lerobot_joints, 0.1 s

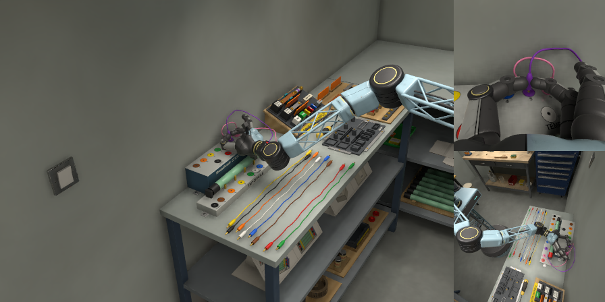R joints 35 91 60 80 -3 -66 23, 1064 -117 119, 92 -37 -9, -36 -92 13, 3, tips 0 -14 158, 30 95 176, 0 12 161, -30 95 176. Torso joints 604. Base. Camera 141 1331 1099, 46 -71 -52, -86 -51 -7
{"j1.pos": 35.5, "j2.pos": 90.6, "j3.pos": 59.8, "j4.pos": 80.1, "j5.pos": -3.2, "j6.pos": -66.3, "j7.pos": 22.9, "grip.pos": 2, "thumb_x.pos": 0.0, "thumb_y.pos": -14.3, "thumb_z.pos": 158.1, "index_x.pos": 30.3, "index_y.pos": 95.0, "index_z.pos": 176.4, "middle_x.pos": 0.0, "middle_y.pos": 12.0, "middle_z.pos": 161.3, "ring_x.pos": -30.3, "ring_y.pos": 94.7, "ring_z.pos": 176.2, "t1.pos": 604.5, "forward.pos": 0.0, "left.pos": 0.0, "turn_left.pos": 0.0}

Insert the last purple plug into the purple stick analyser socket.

{"j1.pos": 35.5, "j2.pos": 90.9, "j3.pos": 59.9, "j4.pos": 80.0, "j5.pos": -3.6, "j6.pos": -66.5, "j7.pos": 23.6, "grip.pos": 0, "thumb_x.pos": 0.0, "thumb_y.pos": -2.8, "thumb_z.pos": 149.6, "index_x.pos": 30.3, "index_y.pos": 103.0, "index_z.pos": 171.9, "middle_x.pos": 0.0, "middle_y.pos": -9.5, "middle_z.pos": 145.8, "ring_x.pos": -30.3, "ring_y.pos": 99.2, "ring_z.pos": 174.2, "t1.pos": 604.0, "forward.pos": -0.1, "left.pos": 0.0, "turn_left.pos": 0.0}
